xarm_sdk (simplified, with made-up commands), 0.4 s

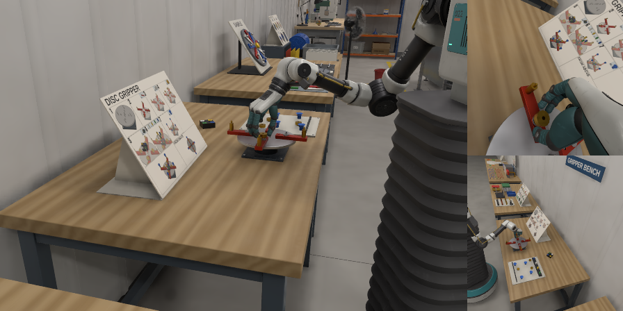R 470 -318 912, 0 -2 -100, 92 40 -1, 30, tips 15 24 124, 24 69 125, 6 70 125, -10 40 65, -21 39 59. Base. Camera 680 933 1327, -9 -93 -36, -100 9 1
arm.set_servo_cartesian([470.0, -318.4, 911.7, -179.6, 0.9, 113.6])
arm.set_gripper_position(269)
arm.move_thumb(14.8, 24.1, 124.3)
arm.move_index(23.8, 69.5, 125.3)
arm.move_middle(6.5, 69.5, 125.1)
arm.move_ring(-9.8, 39.5, 65.4)
arm.move_little(-21.2, 39.2, 59.3)
base.move(0.0, 0.0, 0.0)

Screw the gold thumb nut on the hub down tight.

arm.set_servo_cartesian([470.2, -319.1, 912.3, -179.6, 0.2, 166.5])
arm.set_gripper_position(271)
arm.move_thumb(15.0, 23.4, 124.3)
arm.move_index(23.8, 69.5, 125.2)
arm.move_middle(6.5, 69.4, 125.1)
arm.move_ring(-9.9, 40.4, 65.4)
arm.move_little(-21.7, 39.6, 58.9)
base.move(-0.1, -0.1, 0.0)
